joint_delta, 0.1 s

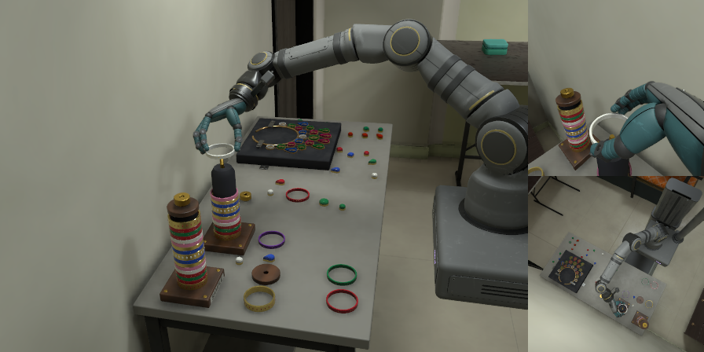R joints 36 54 34 62 38 62 -40, 611 26 232, -22 71 -67, 92 37 10, 53, tips 14 7 105, 17 70 106, 4 75 106. Torso joints 537. Base. Camera 262 980 709, 23 -85 -48, -97 -24 -4

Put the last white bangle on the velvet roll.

R504512501514502486480485t500504500i500500500m500497500 B500500500
